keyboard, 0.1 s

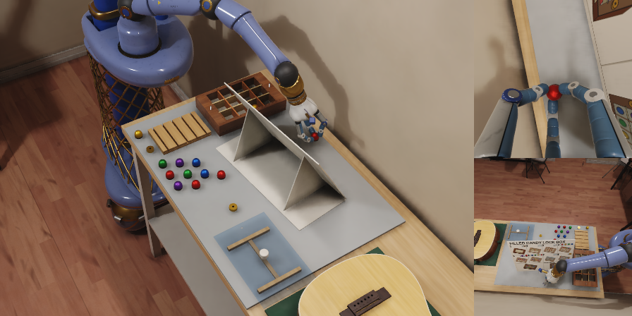R 252 1380 1381, 42 90 -12, -89 43 17, 20, tips 0 -17 146, 16 10 146, -16 9 146. Base. Camera 1441, 0 73 68, 100 0 0

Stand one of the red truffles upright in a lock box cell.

> a4 r2 w3 i1 e4 l1 x15
